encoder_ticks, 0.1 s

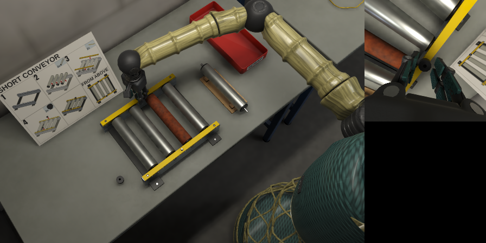R joints 94 36 82 82 95 84 -31, 875 -181 108, 0 1 -100, 97 -23 0, 39. Torso joints 625. Base. Camera 457 398 1371, 15 -38 -91, -94 -35 -1
3121,2456,2977,2977,3124,3007,1690,39,625,0,0,2048

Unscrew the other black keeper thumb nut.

3124,2456,2974,2979,3124,3005,1989,39,625,0,0,2048
